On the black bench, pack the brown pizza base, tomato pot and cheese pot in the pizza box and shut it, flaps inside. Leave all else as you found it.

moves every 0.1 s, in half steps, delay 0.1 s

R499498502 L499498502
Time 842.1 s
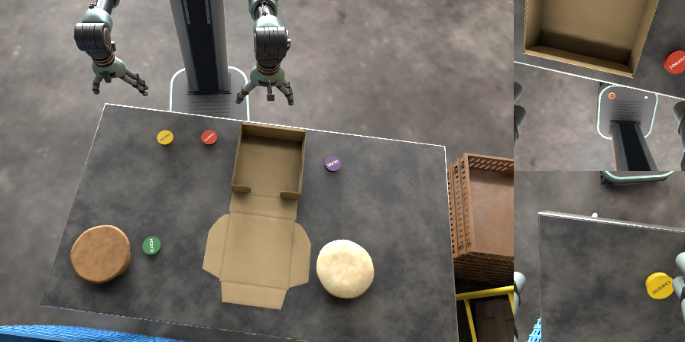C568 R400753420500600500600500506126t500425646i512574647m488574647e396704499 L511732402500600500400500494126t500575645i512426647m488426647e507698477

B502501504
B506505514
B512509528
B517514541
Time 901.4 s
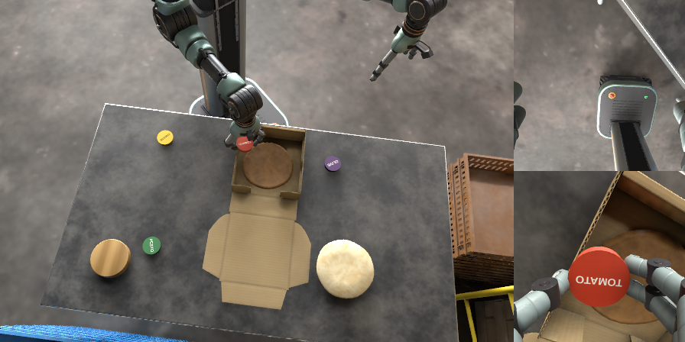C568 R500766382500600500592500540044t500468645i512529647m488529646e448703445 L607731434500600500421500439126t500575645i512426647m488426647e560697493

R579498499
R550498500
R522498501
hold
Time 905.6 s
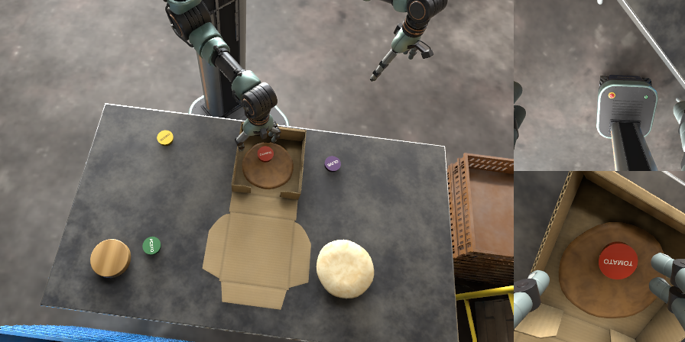C568 R504765384501600499592499540089t500447646i512553647m488552646e455703447 L607731434500600500421500439126t500575645i512426647m488426647e560697493

R387500519
R387500519
R392500518
R389500520
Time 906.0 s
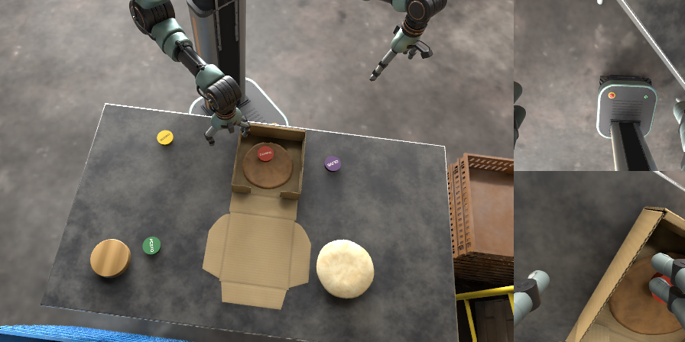C568 R481764388501600499592499540089t500447646i512553647m488552646e429700449 L607731434500600500421500439126t500575645i512426647m488426647e561697493

R389500520
R386500521
R391508520
R394520519
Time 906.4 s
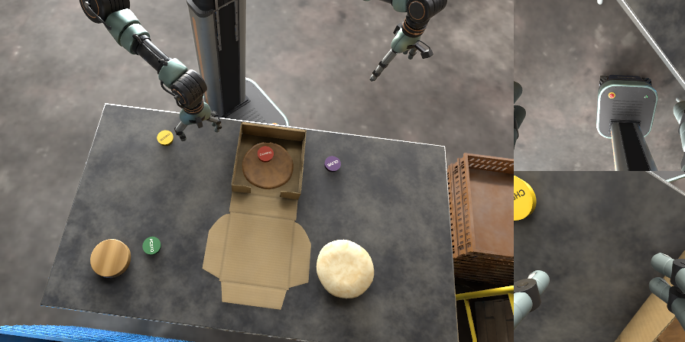C568 R459764392501600500592500540089t500447646i512553647m488552646e402686444 L607731434500600500421500439126t500575645i512426647m488426647e561697493

R396534518
R403542517
R422540514
R445528511
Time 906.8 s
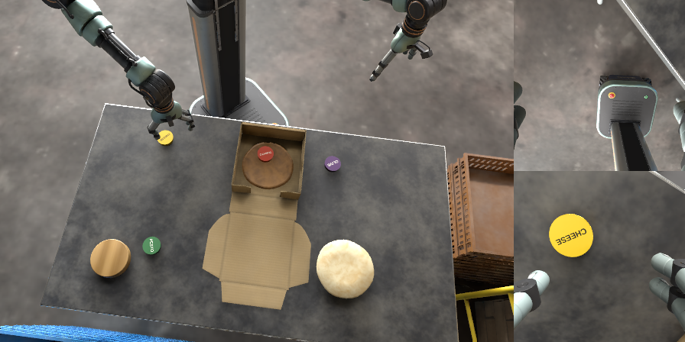C568 R437771395501600500592499540089t500447646i512553647m488552646e386669439 L607731433500600500421500439126t500575645i512426647m488426647e561697493

R470514509
hold
R499500502
hold
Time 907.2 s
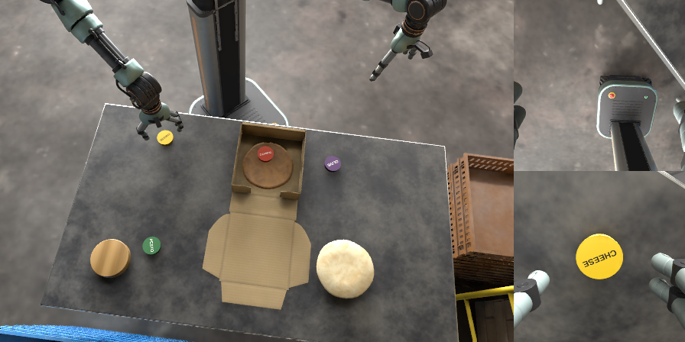C568 R430775396501600500592499540089t500447646i512553647m488552646e384666439 L607731434500600500421500439126t500575645i512426647m488426647e561697493

hold
R500520504499502502500t500507500i500497500m500495500
R500544504t500508500i500489500m500489500
R500554504t500506500
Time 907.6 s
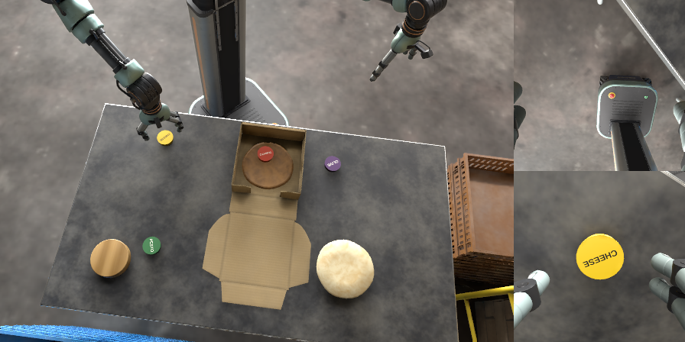C568 R430777396500600500592500539087t500448646i512552647m488552646e386668440 L607731433500600500421500439126t500575645i512426647m488426647e561697493

R500550504t500501500i500496500m500495500
R500530504i500496500m500497500
Rt500500499
Rt500502500
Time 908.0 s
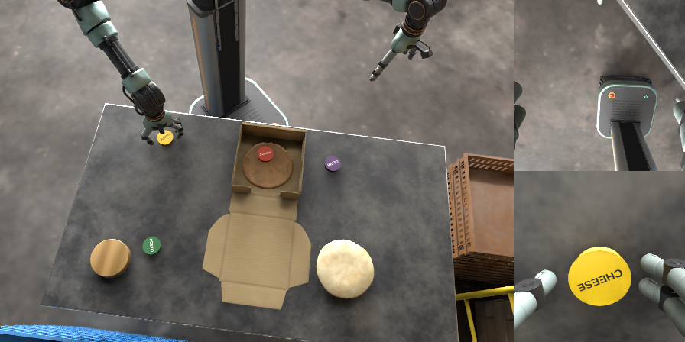C568 R430787397500600500592500539074t500453646i512544647m488543646e393677446 L607731434500600500421500439126t500575645i512426647m488426647e561697493

R499498502t500504500
Rt500508500i500495500m500495500
Rt500512500i500488500m500488500
R501498503t500512500i500488500m500488500
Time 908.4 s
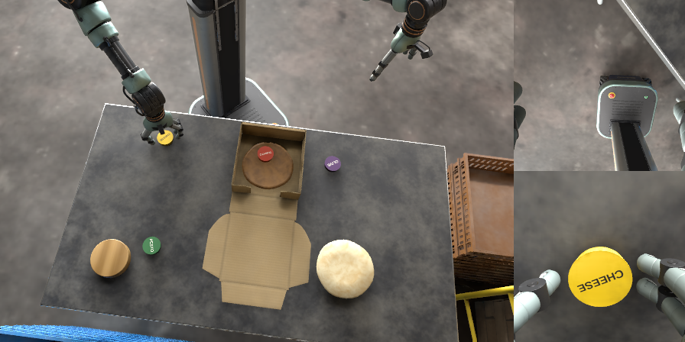C568 R430787397500600500592500539064t500458646i512539647m488539647e393677446 L607731434500600500421500439126t500575645i512426647m488426647e561697493

Rt500512500i500488500m500488500
Rt500503500i500498500m500498500
Rt500505499i500496499m500497500
Rt500509498i500494498m500495499
Ri500493498
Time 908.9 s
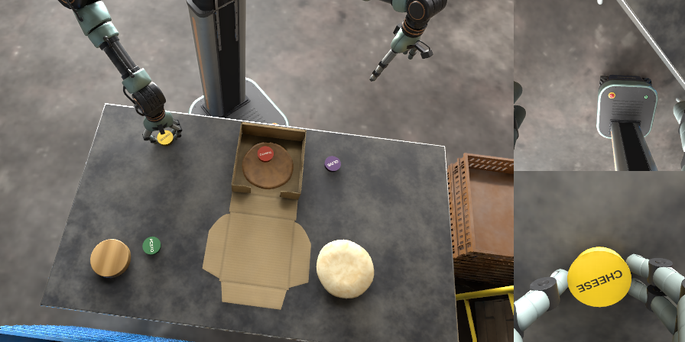C568 R430787397500600500592500539048t500466646i512531647m488531647e393677446 L607731434500600500421500439126t500575645i512426647m488426647e561697493

Rt500510498i500491498m500492498
hold
hold
R501472503
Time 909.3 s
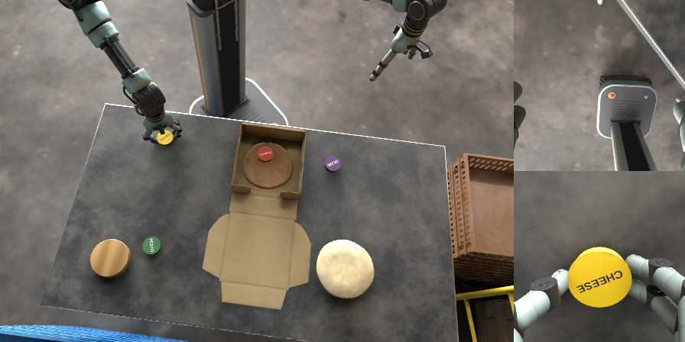C568 R430787397500600500592500539046t500467646i512530647m488530646e393677446 L607731434500600500421500439126t500575645i512426647m488426647e561697493

R502444501
R505416498
R518408495
R549422488502500501500
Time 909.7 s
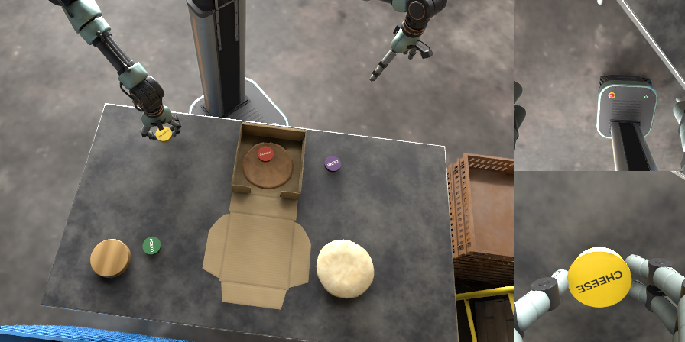C568 R430777397500600499592500539046t500467646i512530647m488530646e386670441 L607731434500600500421500439126t500575645i512426647m488426647e561697493

R579448480
R597472472
R605488469
R602498470
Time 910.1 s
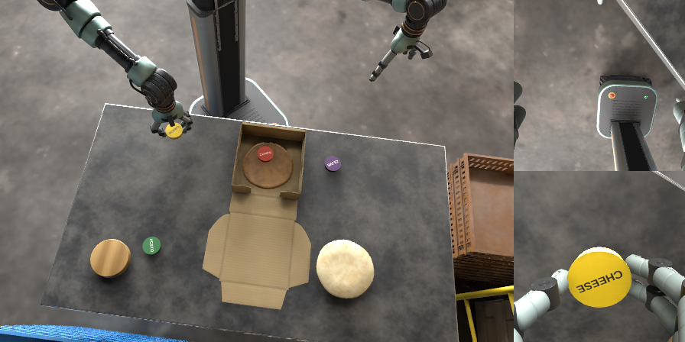C568 R444766392500600500592500539046t500467646i512530647m488530646e389672437 L607731433500600500421500439126t500575645i512426647m488426647e561697493

R605500469
R603498468
R606498467
R603498468
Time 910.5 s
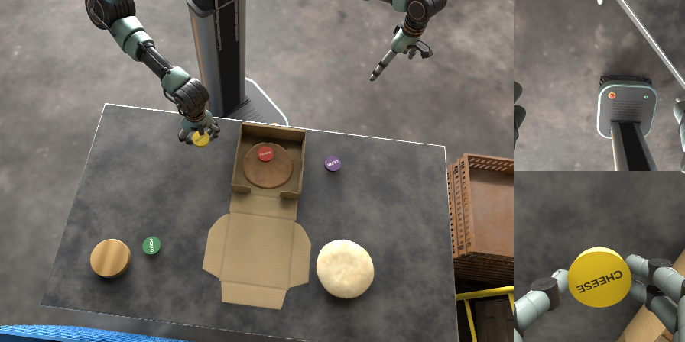C568 R465766385500600500592500539046t500467646i512530647m488530646e412693442 L607731434500600500421500439126t500575645i512426647m488426647e561697493

R603498468
R602498470
R600498469
R600498469
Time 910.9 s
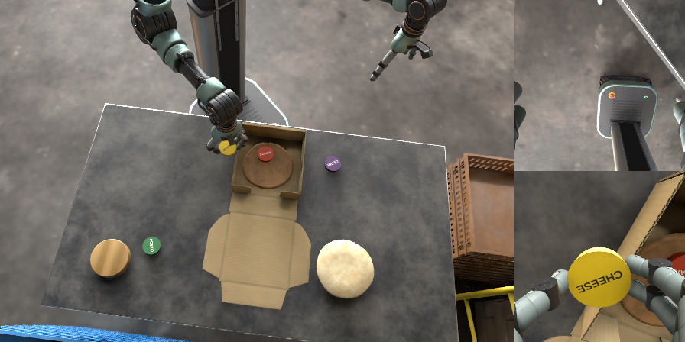C568 R487766378499600501592500539046t500467646i512530647m488530646e438701440 L607731434500600500421500439126t500575645i512426647m488426647e560697493

R601498468
R600500469
R598498470498500499500
R580498476
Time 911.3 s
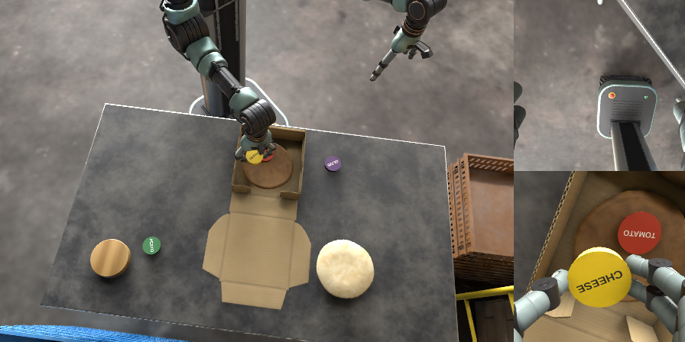C568 R507766371499600501592501539046t500467646i512530647m488530646e459702434 L607731434500600500421500439126t500575645i512426647m488426647e560697493

R557496483
R532498492
R510498498
hold
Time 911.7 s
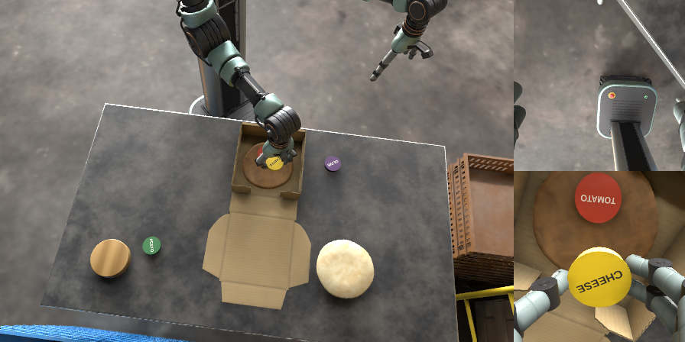C568 R521766367499600500592501539046t500467646i512530647m488530646e471698429 L607731434500600500421500439126t500575645i512426647m488426647e560697494

hold
R497518501
R499540502
R498560504
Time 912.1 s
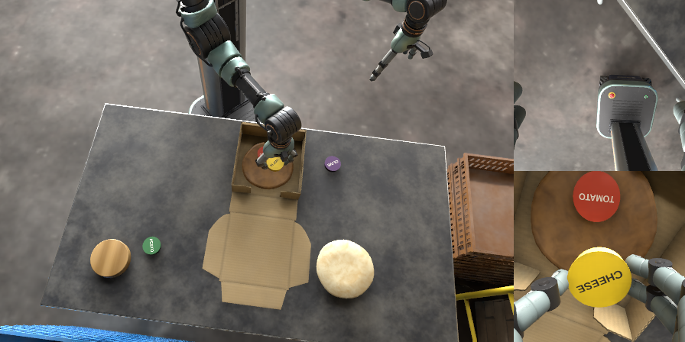C568 R521767367499600500592501539046t500467646i512530647m488530646e471698429 L607731434500600500421500439126t500575645i512426647m488426647e560697494

R499562502
R497554503
R499536502
R499524502
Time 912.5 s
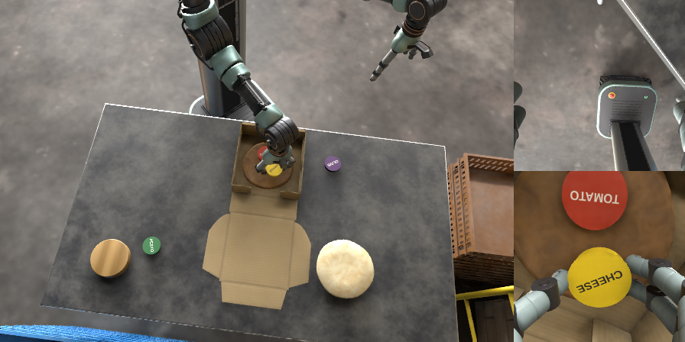C568 R521780367499600500592501539046t500467646i512530647m488530646e473697426 L607731434500600500421500439126t500575645i512426647m488426647e560697493

R499518502
hold
hold
hold
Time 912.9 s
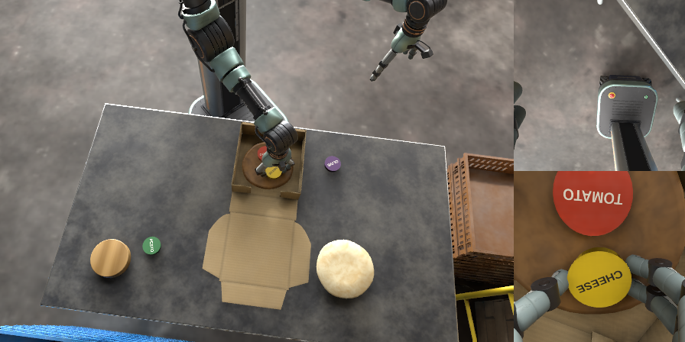C568 R521784367499600500592501539046t500467646i512530647m488530646e474697425 L607731434500600500421500439126t500575645i512426647m488426647e560697494

hold
R497498501t500505499i500496499m500497499 L499496497496514500500t500492500i500509500m500509500
Rt500499500i500499500m500499500 L499496493491532500500t500488500i500512500m500512500
Rt500498500i500502500m500501500 L501496487487548501500t500489500i500511500m500511500
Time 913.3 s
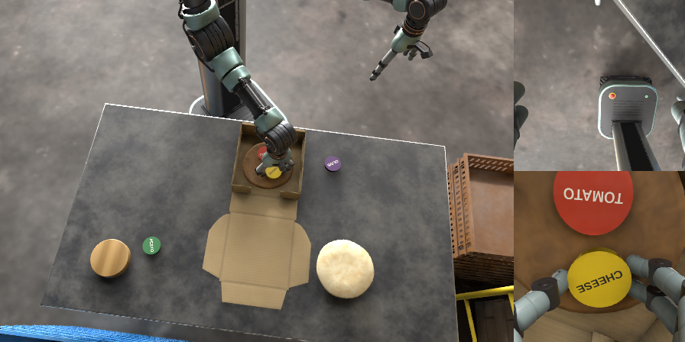C568 R521784367499600500592501539046t500467646i512530647m488530646e473697425 L607731433500600498417499444123t500571646i512431647m488431647e560697494

R499494502t500497500i500503500m500503500 L500496485485556500500t500491500i500511500m500511500
R499474502501498498500t500497500i500504500m500504500 L501496483483562499500t500493500i500511500m500511500
R499448502504498495500t500493500i500509500m500509500 L499496482480562500500t500494500i500511500m500511500
R498422506508496492500t500493500m500508500 L502496481480564500500t500494500i500511500m500511500
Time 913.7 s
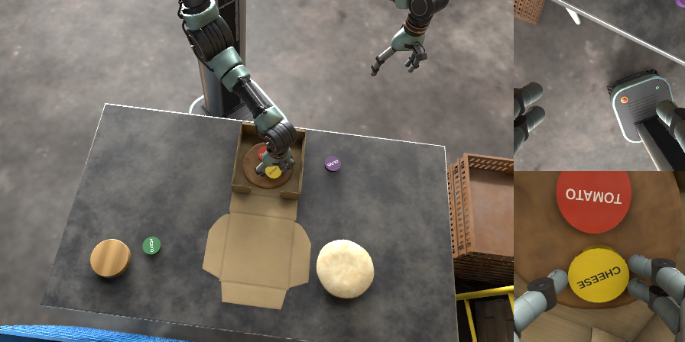C568 R521781367500600500592500540053t500463646i512533647m488533646e473697425 L607731429497599488402495481097t500559646i512445647m488445647e562698496

R499406513508492491500t500496500 L501496483482562501500t500494500i500511500m500511500
R504404532511488485500m500503500 L502496481482562501500t500493500i500511500m500511500
R509412550515486480500 L502496481482562501500t500492500i500511500m500511500
R514422569519484476500m500501500 L502496481482564501500t500491500i500512500m500512500
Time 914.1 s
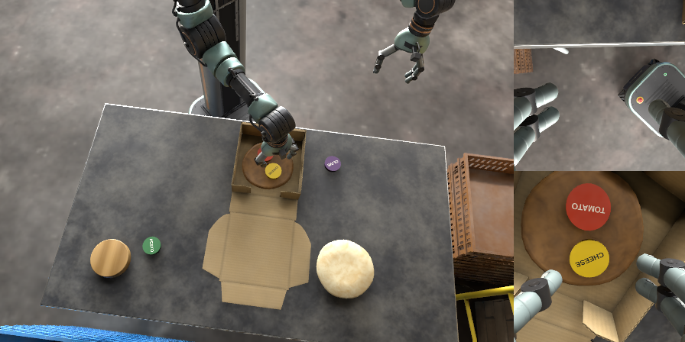C568 R522763371509599507589489544065t500458646i512540647m488540646e468699429 L607730425489597479403494525077t500552646i512458647m488458647e567697498

R516430579520482474500 L502496481480562500500t500491500i500511500m500511500
R515436585521482472500 L502496481480562500500t500491500i500505500m500505500
R516438583521482472500 L501496483481562498500t500491500i500504500m500504500
R516438583521482472500 L502496481478562495500t500489500
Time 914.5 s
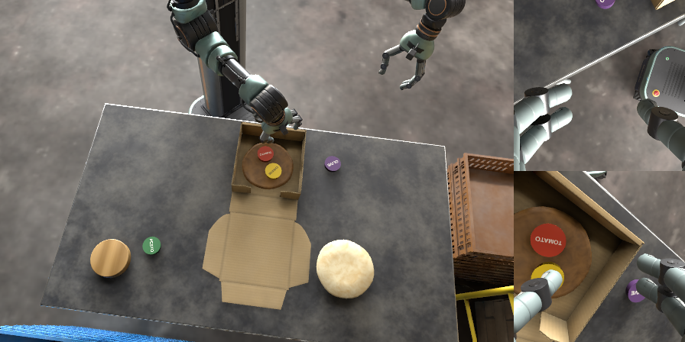C568 R525749387525594522579467552065t500458646i512540647m488541646e463702436 L608730421478594474424500565056t500541646i512468647m488468647e572695497

R517438581519480471500 L500498480475560491500t500495499i500506499m500506499
R515438581519480471500 L500496480471556487500t500497500i500501500m500501500
R513442575520482474500 L501496483467554486500t500497500
R511450566516486479500 L501496483465554485500t500497500i500498500m500498500
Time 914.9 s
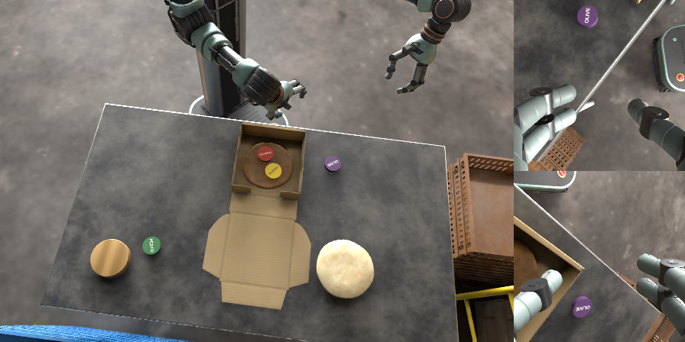C568 R529736404539584538563446556065t500458646i512540647m488541646e460702443 L608729416471590468457518588045t500534646i512472647m488472647e575693495

R510464548512490483500 L501498483465552485500
R504480526 L500498480466552483500
R500494509503498497500 L500498480466552483500
L500496480466554483500
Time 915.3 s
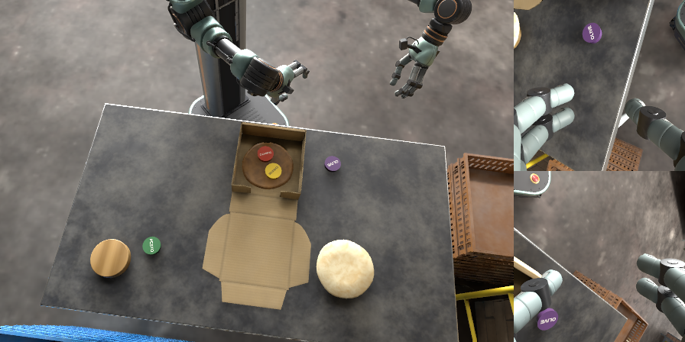C568 R531729412544577546554437556065t500458646i512540647m488541646e459703448 L608729412467584458495543590044t500531646i512470647m488470647e577693497

L502496481465554485500
L502496481465552485500
R497498501 L502496481465552485500
L499496482466552483500
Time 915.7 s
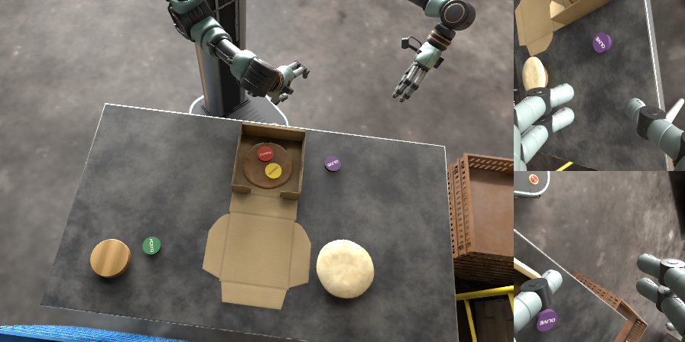C568 R531730412544577546554436555065t500458646i512540647m488541646e459703448 L609729407458577452531562572044t500531646i512470647m488470647e580691496

L499496482468550484500
L500496485471544485500
L500496489478532490500
L498498495487518494500
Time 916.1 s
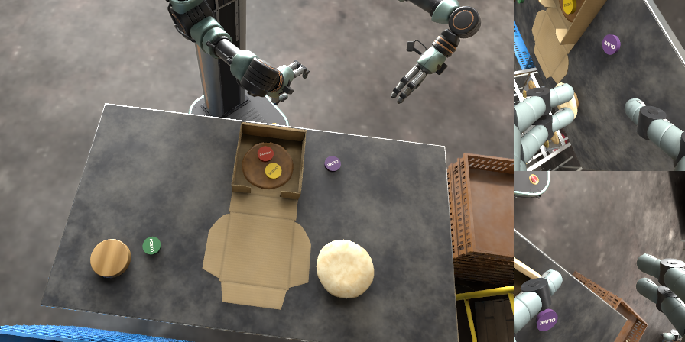C568 R531730412544577546554436555065t500458646i512540647m488541646e459703448 L609728404450571451557570543044t500531646i512470647m488470647e584687492

hold
hold
hold
hold
hold
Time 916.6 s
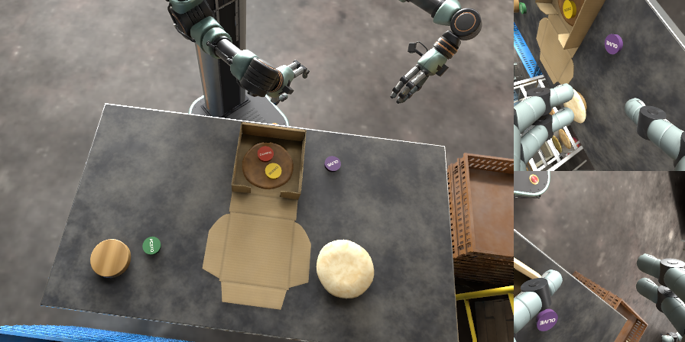C568 R531730412544577546554436555065t500458646i512540647m488541646e459703448 L609728403448570451560570537044t500531646i512470647m488470647e585686490

L497496503
hold
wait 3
B502501495
B507503486
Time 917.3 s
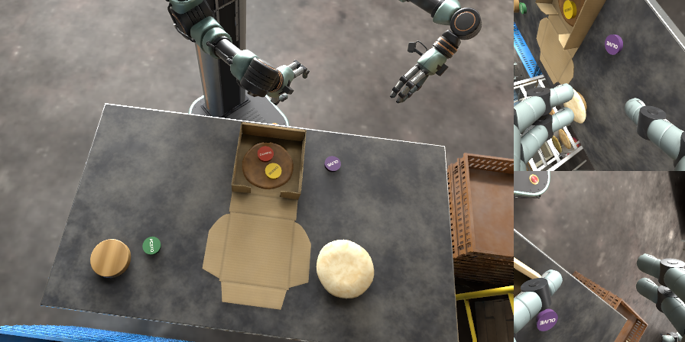C568 R531730412544577546554436555065t500458646i512540647m488541646e459703448 L609728403448570451560570538044t500531646i512470647m488470647e585687491

B513506474
B518509464
B522511454
B526512445
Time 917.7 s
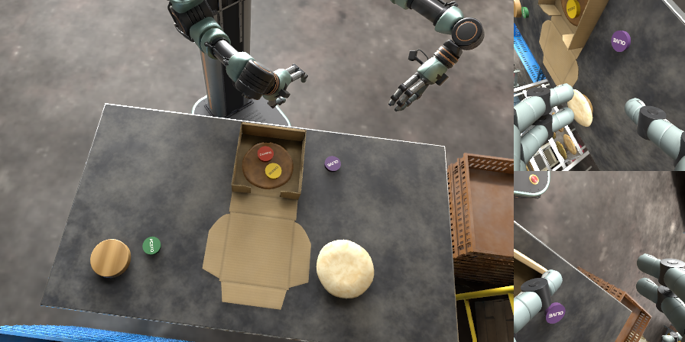C568 R530730408547577543557436552065t500458646i512540647m488541646e461703447 L606727394445570455563570533044t500531646i512470647m488470647e589686482

B531513436
B534515430
B537516425
B539517419
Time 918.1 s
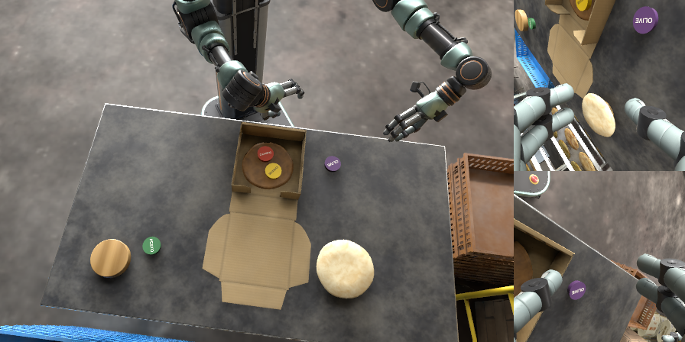C568 R525730395554577534565436541065t500458646i512540647m488541646e464703446 L599728368438570465567570522044t500531646i512470647m488470647e596686458

B541517416
B541517416
B542517415
B541517415
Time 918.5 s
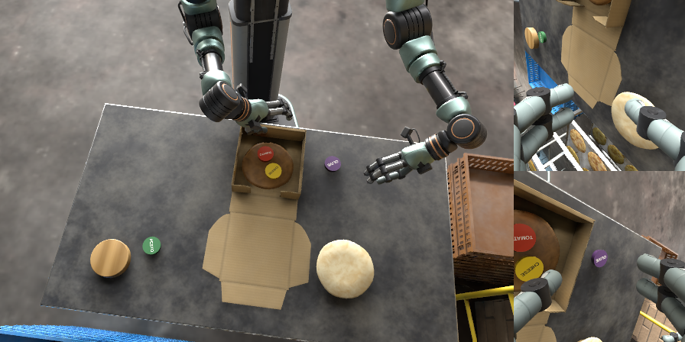C568 R516730380560577521573436525065t500458646i512540647m488541646e468703444 L581728337432570480571571506044t500531646i512470647m488470647e599686425

B538516420
B537515422
B534514429
B531513437
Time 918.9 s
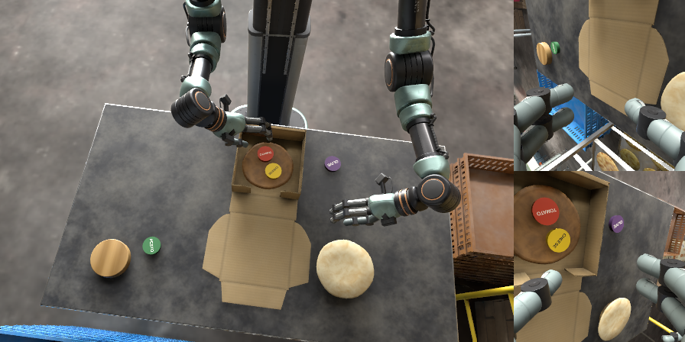C568 R503730367563577507577436507065t500458646i512540647m488541646e471703441 L556728310429570497570571489044t500531646i512470647m488470647e594687392

B527513444
B522511454
B517508463
B513506473
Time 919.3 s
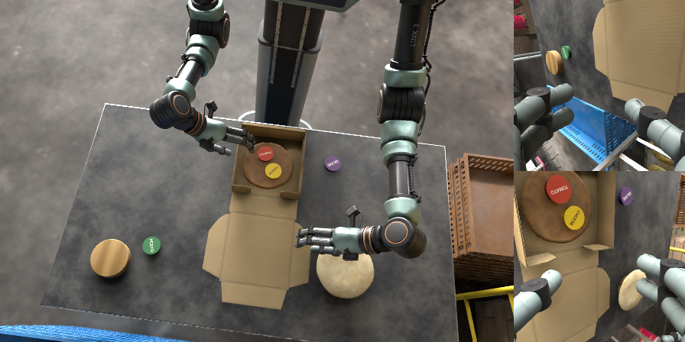C568 R492730360564577496577436495065t500458646i512540647m488541646e473703439 L535728295429570508568570478044t500531646i512470647m488470647e587687370

B507504484
hold
hold
hold
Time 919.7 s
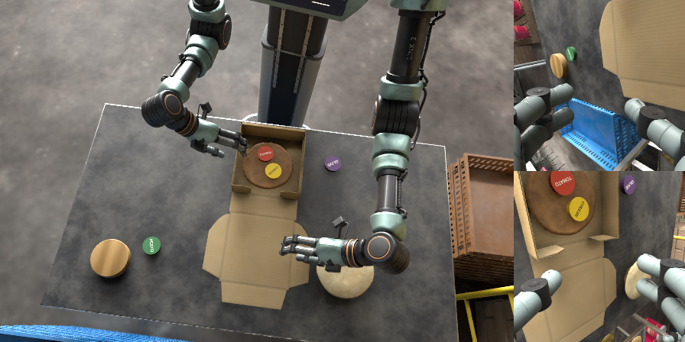C568 R488730358563577493576436490065t500458646i512540647m488541646e473703438 L528728291430570512566570475044t500531646i512470647m488470647e583687363

hold
hold
hold
hold
